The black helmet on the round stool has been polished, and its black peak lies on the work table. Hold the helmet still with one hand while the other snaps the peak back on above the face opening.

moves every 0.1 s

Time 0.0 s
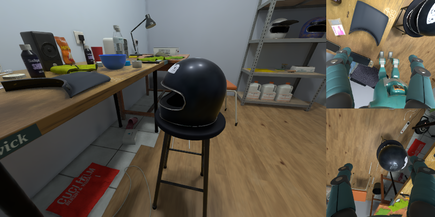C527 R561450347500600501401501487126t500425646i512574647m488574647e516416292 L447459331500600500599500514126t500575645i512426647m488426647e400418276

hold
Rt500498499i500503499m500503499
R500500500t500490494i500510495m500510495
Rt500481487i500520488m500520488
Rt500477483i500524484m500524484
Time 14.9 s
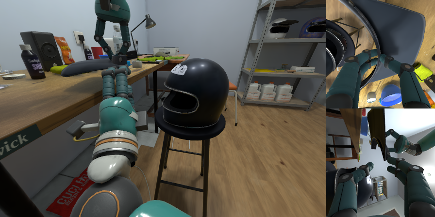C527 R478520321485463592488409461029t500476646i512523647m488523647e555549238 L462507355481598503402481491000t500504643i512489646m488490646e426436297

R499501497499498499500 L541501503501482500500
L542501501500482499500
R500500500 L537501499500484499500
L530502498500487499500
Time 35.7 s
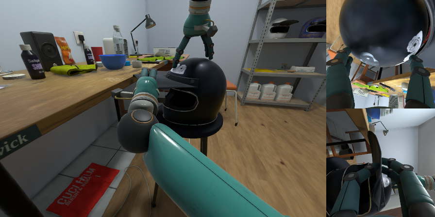C527 R490524351499485599504401485000t500489644i512505645m488504645e546547246 L527512378505591541407520468126t500576645i512426647m488426647e481456293

hold
hold
hold
L500503502
L500505502
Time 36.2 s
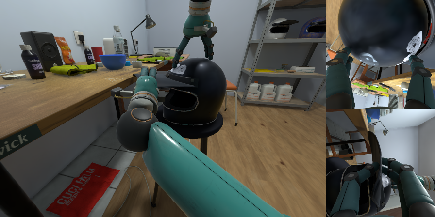C527 R489524351499484599504401484000t500489644i512505645m488504645e546547246 L527512378505591541407519468126t500575645i512426647m488426647e481456293

L500506502
L500506502i500501500
Lt500499501
L500506502
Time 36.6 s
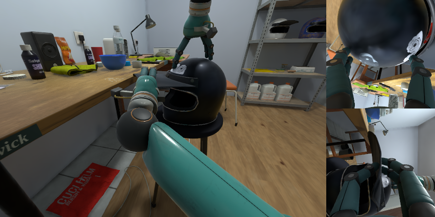C527 R489524351499484599504401484000t500489644i512505645m488504645e546547246 L527513378504591541407519468126t500576645i512425646m488426647e482457293

hold
hold
R502501501 Li500502501
R503502502 L500507502t500499501
R503503502500499500500
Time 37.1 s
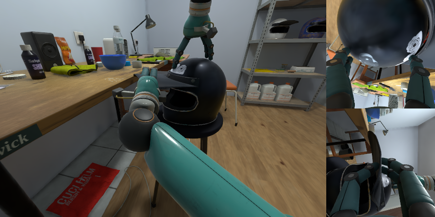C527 R490524351499484599504401484000t500489644i512505645m488504645e546547246 L526513378504591541407519468126t500575646i512425646m488426647e482457293

R502503502i500478488 L500508503i500503501
Lt500499500
hold
Lt500498500
Li500504502
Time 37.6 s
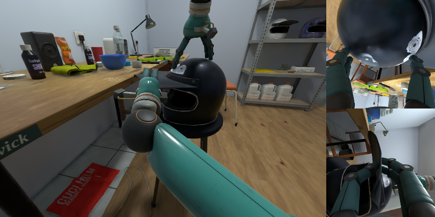C527 R491525352498484599504401484000t500489644i512505645m488504645e547547246 L527513378504591541407519468126t500576645i512425646m488426647e482458293

hold
R500501501500499500500 Li500505502
R500502501 Li500505502
R501503501
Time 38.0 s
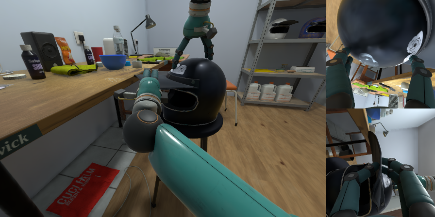C527 R490525352497484599505401484000t500489644i512505645m488504645e548547246 L527513378504591541407519468126t500576645i512425646m488426647e482458293

R500503501 L500507502t500497501i500505502
R501503501500500500500
R501503501 Lt500497502
R500503501500500500500 Li500506503
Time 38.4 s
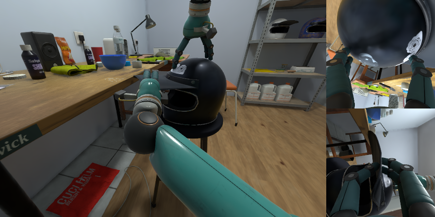C527 R491526352497484599505401484000t500489644i512505645m488504645e548547247 L527513378505591542407519468126t500575645i512425646m488426647e482457293

L500508502
hold
Li500507502
hold
L499506501
